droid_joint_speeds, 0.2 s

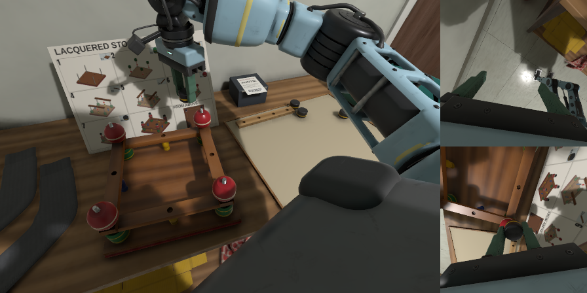R joints 126 39 -81 81 -87 103 -53, 585 -259 193, 0 0 -100, 100 10 0, 35. L joints -16 72 68 118 88 -115 12, 303 547 156, 0 0 -100, 0 -100 0, 110. Torso joints 368. Base. Head -39 47. Camera 190 -50 469, 53 -43 -73, -63 -78 0

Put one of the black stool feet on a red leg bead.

[0.02, -0.59, -0.02, -0.47, -0.08, -0.01, -0.60, 1.00, 0.00, 0.00, 0.00, 0.00, 0.00, 0.00, 0.00, 0.00, 0.000, 0.000, 0.000, 0.00, 0.00, 0.00]
